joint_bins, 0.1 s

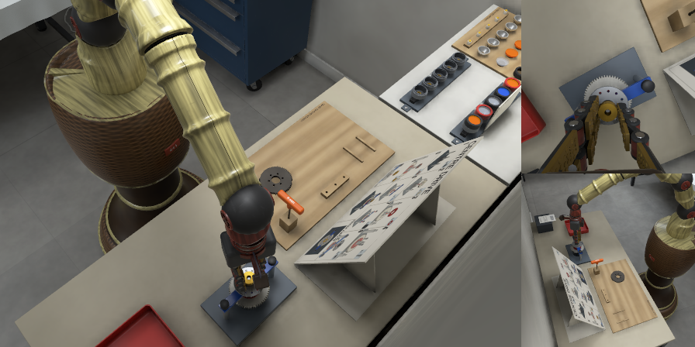R joints 20 30 25 70 0 55 -166, 678 -230 134, 0 0 -100, 55 83 0, 26. Torso joints 248. Base. Camera 908 -507 1039, -34 45 -83, 79 61 1

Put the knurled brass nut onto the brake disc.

128 128 128 128 128 128 150 1 128 128 128 128
